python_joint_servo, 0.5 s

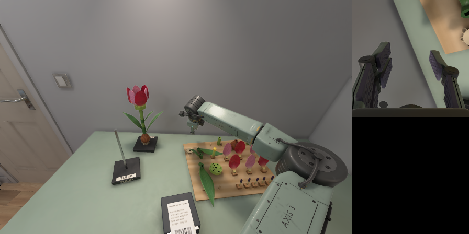R joints 44 102 -87 100 -107 73 -16, 869 62 143, 56 1 -83, -81 24 -54, 59. Torso joints 618. Base. Head 14 31. Camera 243 22 590, 83 21 -52, 24 -97 0
arm.servo_j([0.768, 1.778, -1.515, 1.744, -1.863, 1.268, -0.276])
arm.gripper.move(0.059)
torso.move(0.618)
base.move(0.000, 0.000, 0.000)
head.move(0.244, 0.549)

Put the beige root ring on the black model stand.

arm.servo_j([0.492, 1.844, -1.735, 1.686, -1.886, 1.520, -0.556])
head.move(0.242, 0.549)
